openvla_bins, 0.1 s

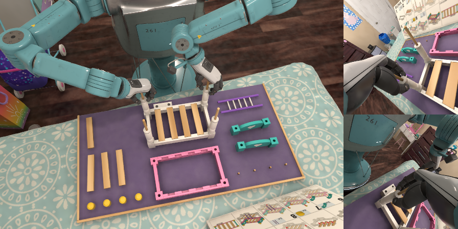R -104 -55 828, 3 45 89, 88 -44 19, 20, tips 15 29 125, 24 65 126, 6 63 126. L 128 -93 839, 3 44 90, -92 -34 20, 21, tips 15 -28 124, 24 -65 126, 7 -65 125. Base. Camera 876, -3 -45 -89

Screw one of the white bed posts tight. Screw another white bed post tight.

128 128 128 127 118 106 10 128 129 127 128 128 128 128 128 128 128 128 128 127 118 106 43 128 128 128 128 128 128 128 128 128 128 128 128
